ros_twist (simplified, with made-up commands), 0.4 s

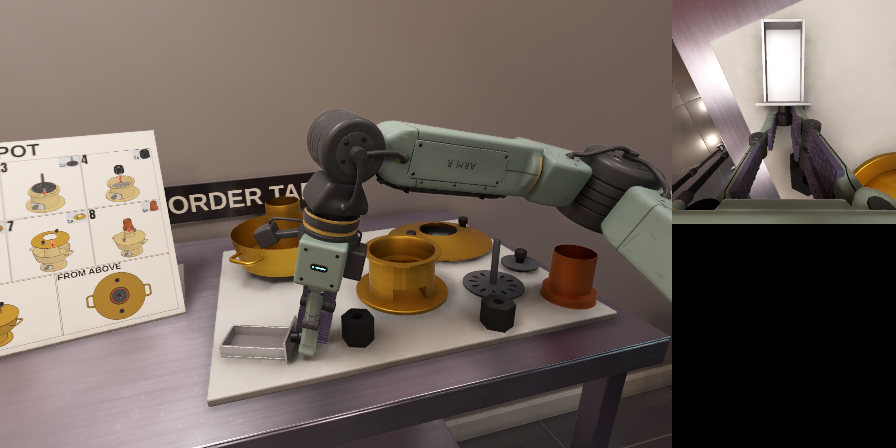R 609 302 36, 10 20 -98, 90 -43 0, 18. Camera 208 378 333, 90 -26 -34, -30 -95 -5

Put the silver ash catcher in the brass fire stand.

twist: {linear: {x: -0.017, y: -0.018, z: 0.072}, angular: {x: 0.00, y: 0.00, z: -0.15}}
gripper: {position: 0.000}
